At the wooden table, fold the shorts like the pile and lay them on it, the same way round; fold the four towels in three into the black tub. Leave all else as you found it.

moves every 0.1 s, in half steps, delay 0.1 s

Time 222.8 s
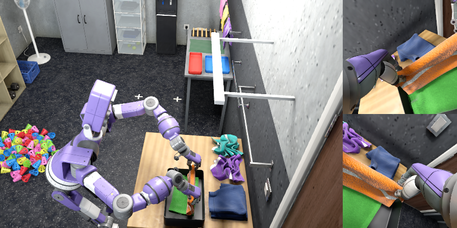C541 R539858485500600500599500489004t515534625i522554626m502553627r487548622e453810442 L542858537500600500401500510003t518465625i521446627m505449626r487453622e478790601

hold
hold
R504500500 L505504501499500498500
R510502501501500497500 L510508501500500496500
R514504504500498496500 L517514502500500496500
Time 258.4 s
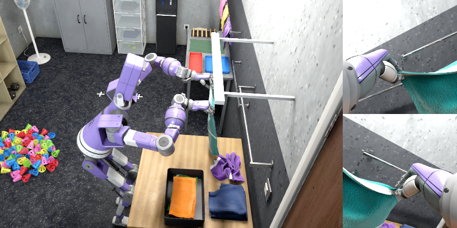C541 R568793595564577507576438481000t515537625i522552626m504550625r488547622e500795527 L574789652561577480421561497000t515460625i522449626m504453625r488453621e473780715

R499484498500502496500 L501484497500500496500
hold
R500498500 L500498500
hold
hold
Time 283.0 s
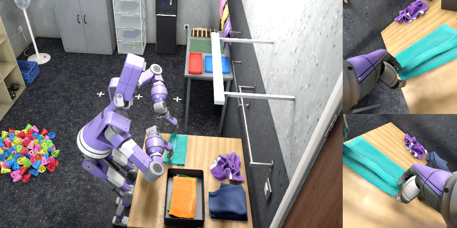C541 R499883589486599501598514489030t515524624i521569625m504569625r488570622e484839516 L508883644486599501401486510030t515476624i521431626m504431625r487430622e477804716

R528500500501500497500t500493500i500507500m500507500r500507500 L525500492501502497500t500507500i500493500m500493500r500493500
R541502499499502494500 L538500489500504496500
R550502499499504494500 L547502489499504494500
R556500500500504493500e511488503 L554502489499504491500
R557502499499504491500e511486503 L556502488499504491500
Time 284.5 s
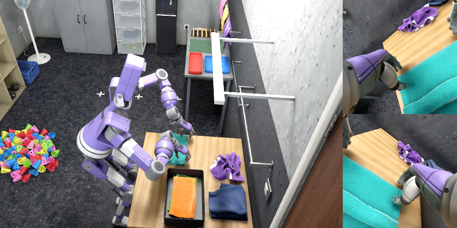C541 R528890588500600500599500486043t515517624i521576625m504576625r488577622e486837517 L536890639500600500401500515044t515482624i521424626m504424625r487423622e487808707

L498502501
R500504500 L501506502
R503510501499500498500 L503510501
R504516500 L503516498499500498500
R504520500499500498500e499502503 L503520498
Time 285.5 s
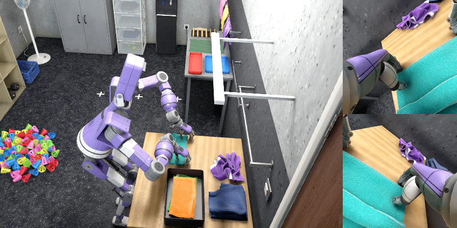C541 R529897588501600500599498486044t515517624i521576625m504576625r488577622e485839518 L537897639502600500401502515044t515482624i521424626m504424625r487423622e488812705

hold
R500506500
Lt501501500
hold
Rt501499501
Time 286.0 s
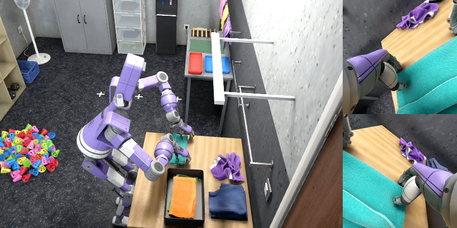C541 R529897588501600500599499486043t514518624i521576625m504576625r488577622e485840518 L537897639501600500401501515044t514482624i521424626m504424625r487423622e488812705

Rt501505501i500495500m500495500r500495500 Lt501496501i500506500m500505500r500506500
R497504499 L497506502
R496504500t501505500i500495500m500495500r500495500 L494506501i500506500m500505500r500506500
R496506500t501506500i500495500m500495500r500495500 L494506501t501494500i500506500m500505500r500506500
R496506500i500495500m500495500r500495500 L495506503t501494500i500506500m500505500r500506500
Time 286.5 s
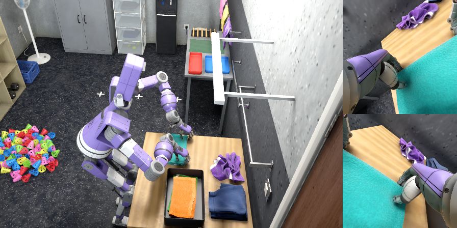C541 R528897588501600500599499486033t514521625i521570625m504570625r488571622e485840518 L536897639501600500401501515033t514479625i521431626m504430625r487431622e488813705

R495506499t501505500i500495500m500495500r500495500 L495506503t501494500i500506500m500505500r500506500
R495506499t501506500i500495500m500495500r500495500 L494506501t501494500i500506500m500505500r500506500
R496506500t501506500i500495500m500494500r500495500 L494506501t500493500i500506500m500505500r500506500
R496506500t500506500i500495500m500494500r500495500 Lt501493500i500507500m500505500r500506500e500498500
R495506499t500507500i500494500m500494500r500495500 L495506503t501493499i500508499m500505500r500506500
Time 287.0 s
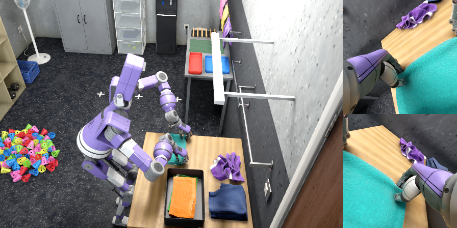C541 R527897588501600500599499486021t514527625i521564626m504563626r488563622e485840518 L534897639501600500401501515020t514473625i521439626m504437625r487440622e487812706

R493506500t501507499i500494499m500493499r500495500 L495506503t501496499i500508499m500505500r500506500
R493506500t501503499i500493499m500493499r500495500 L492508502i500508499m500505500r500506500
R495506499t500502499i500493499m500492499r500495500 Li500503499m500505500r500506499
R495506499m500493499r500495500 L492506502m500506500r500506499
R493506500i500494500m500493499r500495500 L492506502m500506500r500506500
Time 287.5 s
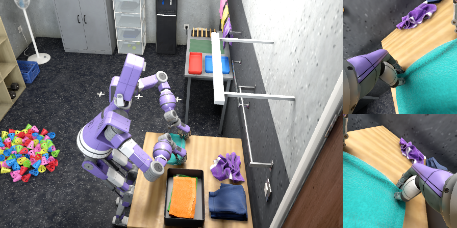C541 R526897588502600500599498486012t516529625i521557626m504556627r488555622e484840518 L533897640502600500401502515012t514471625i521442626m504445626r487449622e487812706

Ri500494500m500492499r500494500 Lm500506499
R497506499500500500500i500493499m500492498r500494500 Lm500507499
Ri500491498m500495498 Lt501492498i499505498m501503498r500500499
Rt501514496i499490496m501493496 Lt502478493i499513495m501507496
Rt502528491i498484493m501490495 Lt504466486i498520491m501510494
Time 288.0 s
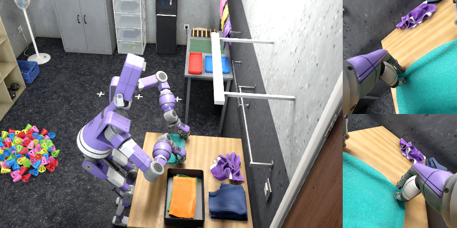C541 R525897588502600500599498486008t516529625i522552626m504552627r487548622e484840518 L533897640502600500401502515009t515470624i521443626m504448626r487453621e486812707

Rt504539483i497478489m501486493 Lt505462483i498523490m501512493
Lt505465484
Rt504537483i496478489m500486492
Lt504466483i498522490m501513493r500501500
Rt504537483i497477489m497485492 Lm501514493
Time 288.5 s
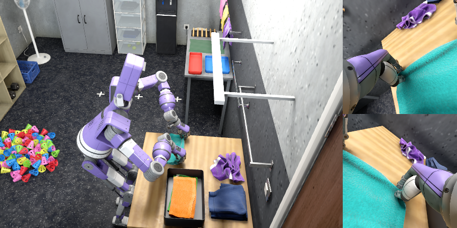C541 R525897589502600500599498486004t515532624i521551626m504552627r487548622e484841518 L533896640502600500401502515003t517465624i522446625m503448626r487452621e486812707

Rt505537483m501484492 Lt503465483
Ri497476488 Li497522490m503513494
R495496499t504538482 L494496501
R490482499t504539482 L489482502t503464482m502514493
R486464499 L485466502t503463482i498524489
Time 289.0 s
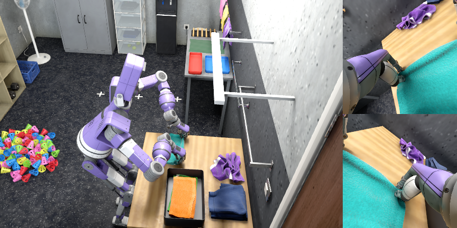C541 R524895588502600500599498486003t515533624i521551626m504551627r487548622e484840518 L532895640502600500401502515002t516465624i521446626m501450626r487453621e486812708

R487448501i497476488e511480496 L485448502e490470515
R488438500e514472496 L488438500i498524489e490462515
R496434498e514470496 L496436500500498500500m504514493e491462512
R505434493499498498500e511468491 L502434492t504462482e496464505
R510434485499496498500e508466486 L506432487500496500500e502466499
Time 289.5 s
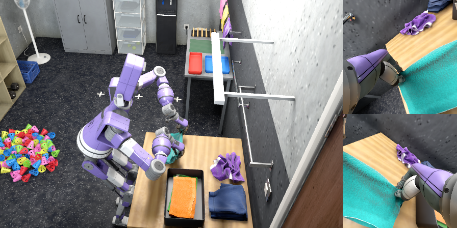C541 R522879588502600500599498486003t515533624i521551626m504551628r487548622e487833516 L530879640502600500401502514002t516466624i521447626m502450627r487453621e483803711

R514434480e505464481 L509434481499496498500i498524488e509466492
R518434476500496500500e501462478 L511434475i497525488m503514492
R522438473499496498500e498464476 L513438474500496500500
R522442471499496498500e494464474 L513444471500496500500
R523446468500496500500e491464473 L515448470502496499500t503461481
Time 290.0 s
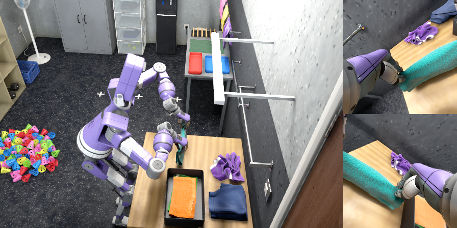C541 R527862581504600499599496490003t515533624i521551626m504551628r487548622e487824510 L533862633503600499401503511002t517465625i522447626m502450627r487453621e487794707

R524452465e488466472 L516450468500496500500
R526452462500496500500 L519450461500496500500
R527454459500496500500 L520454458500496500500
R529454455500496500500 L522456455500496500500
R530458452500496500500 L524460454500496500500
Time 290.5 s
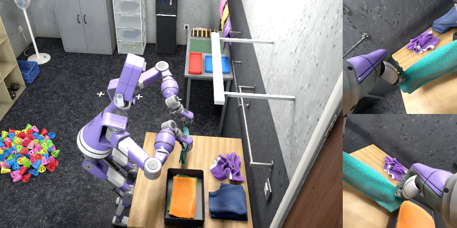C541 R534850571503600500600497493003t515533624i521551626m504551628r487548622e483816502 L538850623503600500400503507002t517465625i522447626m502450627r487453621e493787698

R531462450 L525462451500496500500
R528470453500498500500 L524468454
R525474460500496500500 L520474458499498498500
R520482470 L515482470e511484468
R510490482 L509490483500498500500
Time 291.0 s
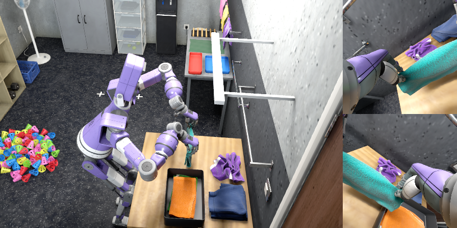C541 R541842560503600500600497496003t516533624i521551626m504551628r487548622e478812497 L543842612503600500400503505002t517465625i522447626m502450627r487453621e498783686

hold
hold
hold
hold
hold
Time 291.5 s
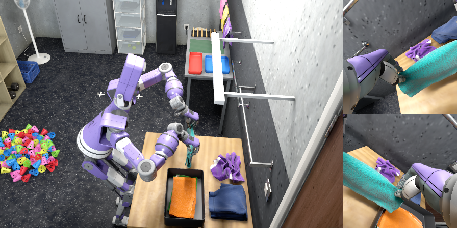C541 R541841559503600500600497496003t516533624i521551626m504551628r487548622e477812496 L544841611503600500400503504002t517465625i522447626m502450627r487453621e499782685

hold
hold
hold
hold
hold
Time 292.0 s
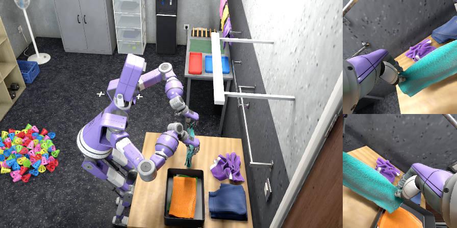C541 R541841559503600500600497496003t516533624i521551626m504551628r487548622e477812497 L544841611503600500400503504002t517465625i522447626m502450627r487453621e499782685

hold
hold
hold
hold
hold
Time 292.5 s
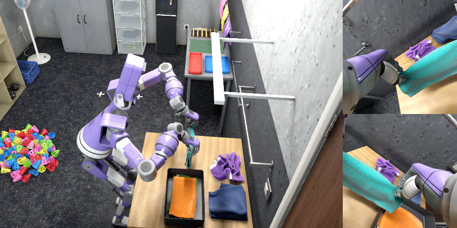C541 R541841559503600500600497496003t516533624i521551626m504551628r487548622e477812497 L544841611503600500400503504002t517465625i522447626m502450627r487453621e499782685

hold
hold
hold
hold
B499498500
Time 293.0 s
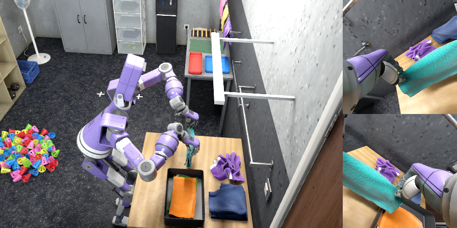C541 R541841559503600500600497496003t516533624i521551626m504551628r487548622e477812497 L544841611503600500400503504002t517465625i522447626m502450627r487453621e499782685

B498494499
B496488498
B494483497
B492479497
B491475497
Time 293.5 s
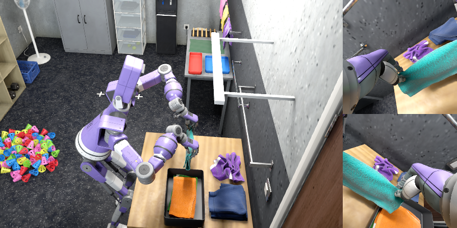C541 R539841552503600500600497495003t516533624i521551626m504551628r487548622e474812489 L541841604503600500400503505002t517465625i522447626m502450627r487453621e497782678

B490472496
B488469495
B487466495
B486464495
B486462494
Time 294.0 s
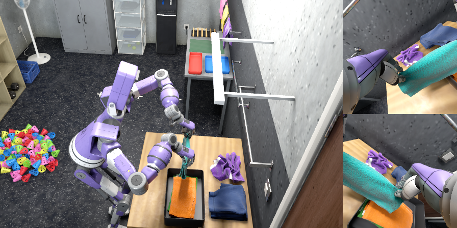C541 R531841533503600500600497494003t515533624i521551626m504551628r487548622e465812472 L534841585503600500400503507002t517465625i522447626m502450627r487453621e491782660

B486462494
B486462494
B486463495
B487464495
B488467495
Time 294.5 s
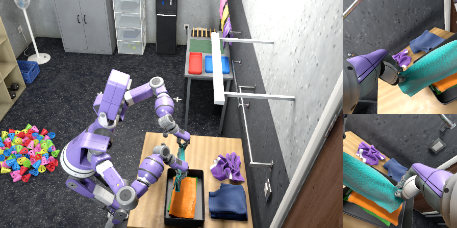C541 R521841510503600500600497491003t515533624i521551626m504551628r487548622e455812451 L526841562503600500400503509002t517465625i522447626m502450627r487453621e484782639

B488468495
B489471496
B491475496
B493479497
B494484498
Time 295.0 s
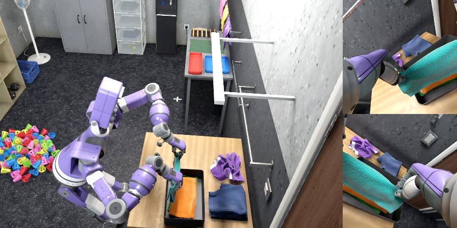C541 R514841494503600500599497490003t515533624i521551626m504551628r487548622e446812436 L519841546503600500401503510002t517465625i522447627m502450627r487453621e479782623

B495488498
B497493499
hold
hold
hold
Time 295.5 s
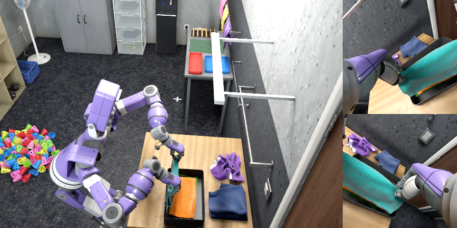C541 R512841490503600500599497490003t515533624i521551626m504551628r487548622e444812432 L518841542503600500401503510002t517465625i522447627m502450627r487453621e478782619

hold
hold
hold
hold
hold
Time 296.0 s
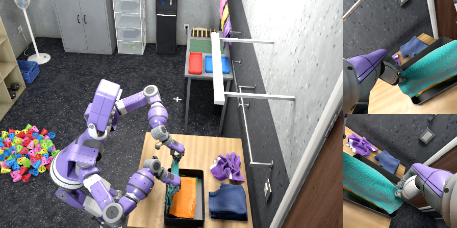C541 R512841491503600500599497490003t515533624i521551626m504551628r487548622e445812432 L518841542503600500401503510002t517465625i522447627m502450627r487453621e478782619

hold
hold
hold
R500502500 L500502500
R500510500 L500510500
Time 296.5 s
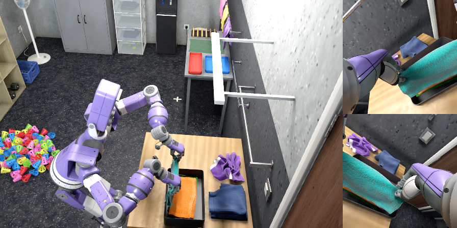C541 R512841491503600500599497490003t515533624i521551626m504551628r487548622e444812432 L518842542503600500401503510002t517465625i522447627m502450627r487453621e478782619

R497520499 L497520499
R497530499 L497530499
R497540499 L497538499
R499546498 L499546498
R499548498 L499550498
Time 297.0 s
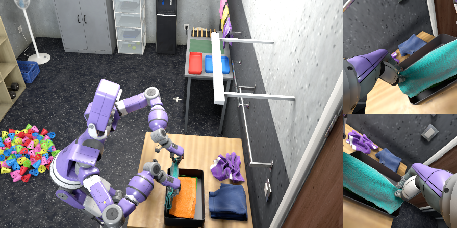C541 R512850490503600499599497490003t515533624i521551626m504551628r487548622e443815432 L517850542503600500401503511002t517465625i522447627m502450627r487453621e479787619

R502550499501500502500 L502550499501500502500e507524496
R503550501500500504500 L504550500500500504500e506520494
R509550499501500506500 L509548499501500506500e507522492
R515544498501500506500 L513544499500500507500e506520490
R523544496500500507500 L524544498500500507500
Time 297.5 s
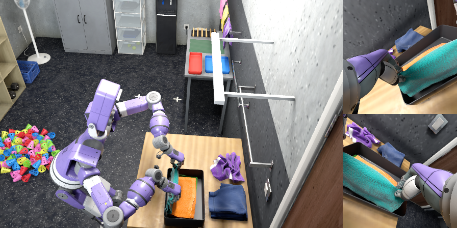C541 R513863490499600500599501490003t515533625i521551626m504551627r487548622e442820433 L519863542499600500401499511002t517465625i522447626m502450627r487453621e481793616

R535536496501500506500 L536538498501500506500i496525488
R537538497501500506500 L538538498501500506500
R540536497500500504500 L539536496500500504500
R537534497 L537534497
R536534495 L537534497498500501500
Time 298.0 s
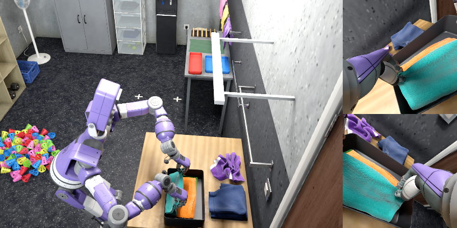C541 R523873489494600500599506490003t515533625i521551626m504551627r488548622e447824438 L528873541494600501401494511002t517466625i522447626m502450627r487453621e483799612

R536536495501500502500 L536536495499500503500
R536536495 L536534495
R536534498 L535534496
R537532497499500498500e518508519 L536534498501500497500e505518476
R535530496e517506518 L535532496
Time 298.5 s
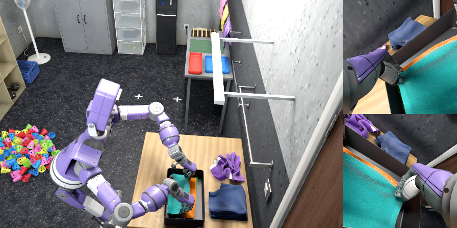C541 R533882488493600501599507490003t515533625i521550626m504551627r488548622e452827443 L538883540493600501401493511002t517466625i522447626m502450627r487453621e484806606

R532528495 L533528497
R526522497501502497500 L527520498499500498500
R518516499 L518516499
R509508499499500498500 L509508499
hold
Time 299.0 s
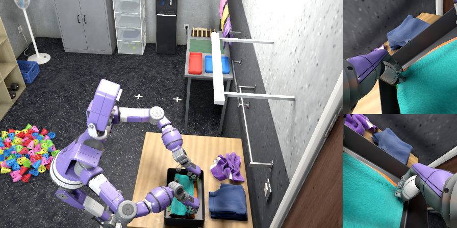C541 R539888487494600501599506489003t515533625i521551626m504551627r488548622e455829447 L544888539494600500401494511002t517466625i522447626m502450627r487453621e485810602

hold
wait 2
R502502499501500497500t504538483 L503502501500500496500t503461481
R504502500499500494500t503527489i499487494m501494494r499506501 L504502500499500494500t501473488i498515493m502505495r500494501
R504500500499500494500t500505497i500506499m500512500r499514501 L503502501499498494500t499496497i499495499m501488500r500487501
R503500501499500494500t499488500i499519500m500519498r500523500 L503502501499500494500t498513500i499483500m501480499r499479501
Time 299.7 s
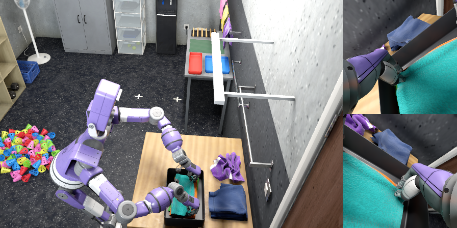C541 R539888487497600500599503489004t516533624i523552626m504553627r487551623e454830447 L545888539497600500401497511003t517465625i523446626m503448627r487450622e485810602

R503502501500500493500t499485500i498517499r500516499 L503502498500500493500t498516500i499481499m501484499r500480500
R503502501500500493500t499484501i498519499m500513498r501508499 L503502498500500493500t498517500i498482498m501485498r501487499
R502502499499500494500t500488500i499508500m500506500r501506499 L502500499499500494500t499512499i499492499m500493499r501493499
R502500499499500494500i500503500m500503500 L503500501499500494500i499499500
R503500501499500494500r500504500 L504500500499500494500t499505500
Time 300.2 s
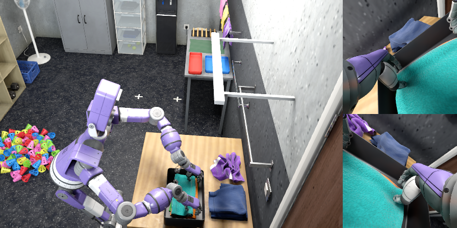C541 R540888487503600499599497489041t515517624i520575625m504574625r488571622e453831446 L545888539503600499401503511042t515482624i521424625m504427625r487427621e484811603

R503502501500500493500t500498500 L503500498500500496500
R503502501500500493500t501500500 L502500499500500496500t500501500
R503500498500500496500t500502500 L502500499499500494500t500500501
R506494499t500503500 L506496499500500496500t500499501
R509486499499500498500t500504500 L509488499t500497501m500501500
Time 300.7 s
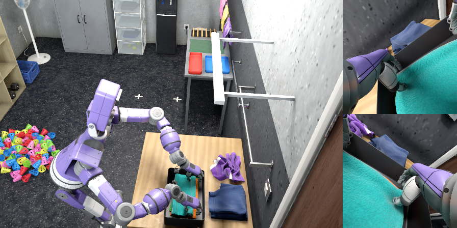C541 R541888487508600499599492489043t515515624i521574625m504574625r488574622e452832446 L546888539508600499401508511044t514485624i521426625m504426625r487426621e484812603

R511478498t500504500 L513476499e502480496
R511470498500500500500t500504500 L512470500t501496500
R509462499501500502500 L508462498501500502500
R506458499500500504500 L504458500500500504500
R500460500 L500458500500500504500t500499500
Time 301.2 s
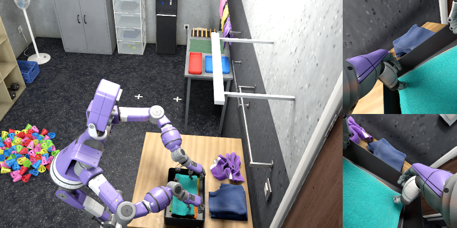C541 R543880487508600499599492490038t515520624i521574625m504574625r488574622e454828446 L549880539508600499401508511039t515481625i521426625m504427625r487426621e485806603

R496460500500500504500e505476493 L496460500500500504500
R489462502e501476490 L491462501
R487464501500500504500 L488466503500500504500
R487472501 L485474502
R489482502 L487482501
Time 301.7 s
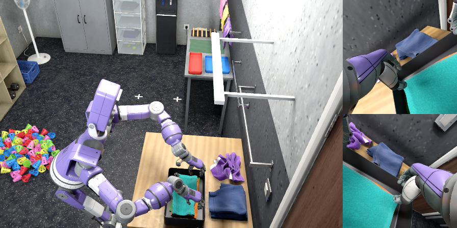C541 R541870487504600499599496489038t515520624i521574625m504574625r488574622e454823444 L547870539504600499401504511039t515480625i521426625m504427625r487426621e484801606

R494490501
L498496501
hold
hold
hold
B501502500
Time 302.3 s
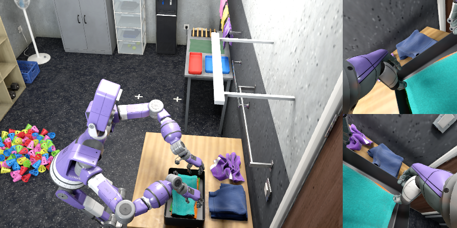C541 R540868487504600499599496489038t515520624i521574625m504574625r488574622e454823443 L545868539504600499401504511039t515480625i521426625m504427625r487426621e484800607

B503507500
B506512500
B508518499
B510523499
B512527499
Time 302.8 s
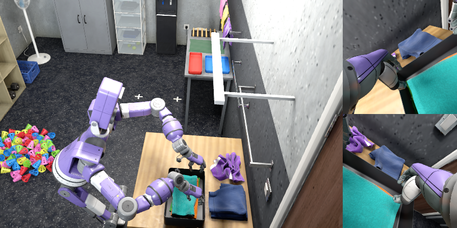C541 R544868494504600499599496489038t515520624i521574625m504574625r488574622e458823450 L549868546504600500401504511039t515480625i521426625m504427625r487426621e488800613

B514530499
B516533499
B516535499
B517536499
B517538499
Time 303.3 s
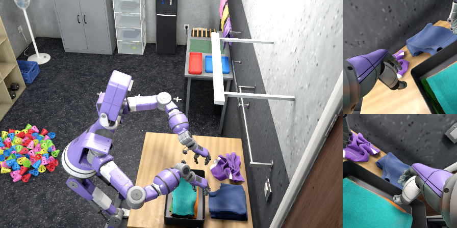C541 R553868510504600499599496489038t515520624i521574625m504574625r488574622e467823467 L559868562504600499401504511039t515480625i521426625m504427625r487426621e498800630

B517537499
B517537499
B516535499
B515532499
B514530500
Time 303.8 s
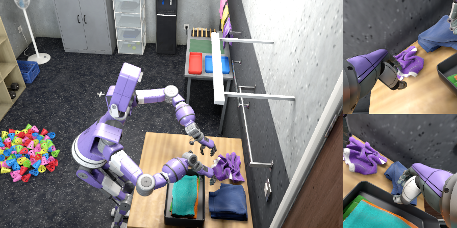C541 R564868528504600499599496488038t515520624i521574625m504574625r488574622e477823485 L570869580504600499401504511039t515480625i521426625m504427625r487426621e509800648

B512527500
B510522499
B508517499
B506512500
B503507500
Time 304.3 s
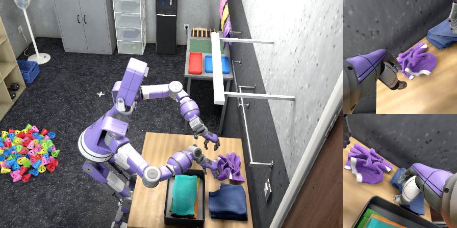C541 R570868539504600499599496488038t515520624i521574625m504574625r488574622e483823495 L576869590504600499401504512039t515480625i521426625m504427625r487426621e515800658

L499500498
hold
hold
hold
hold
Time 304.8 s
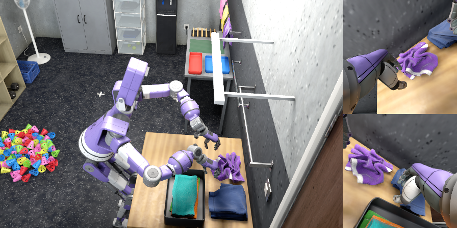C541 R570868539504600499599496488038t515520624i521574625m504574625r488574622e483823496 L576869591504600499401504512039t515480625i521426625m504427625r487426621e515800659

hold
hold
L502506499501496497500t500498500i500501500m500501500r500501500
L505514497500490493500t500494500i500505500m500504500r500505500
L508522493500486488500
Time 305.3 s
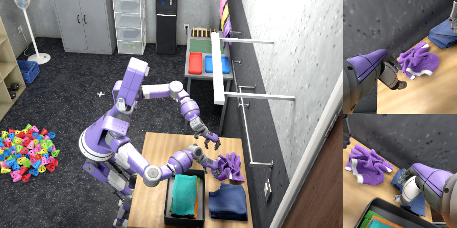C541 R570868539504600499599496488038t515520624i521574625m504574625r488574622e483823496 L576870591506600500401506508035t515478625i521428625m504428625r487428621e516801658

L509528492500482484500t500495500i500505500m500504500r500505500
L509534492501478481500t500495500i500505500m500504500r500505500
L509538492501478481500t500495500i500505500m500504500r500505500
L510538494501480481500t500495500i500505500m500505500r500505500
L510540494502480483500t500495500i500505500m500505500r500505500e498532462
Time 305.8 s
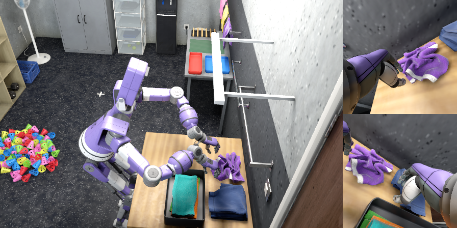C541 R570868539504600499599496488038t515520624i521574625m504574625r488574622e483823496 L580879589521598503403522490020t515470625i521436625m504435625r487436621e516809650

L507540496502482483500t500495500i500505500m500505500r500505500e498532462
L507542496503484485500t500495500i500505500m500505500r500505500e495536464
L506544499504486486500t500496500i500505500m500505500r500504500e494540462
L509542499504486486500t500496499i500503499m500501500e491538461
L512538500501490490500t501487496i500508498m500503499
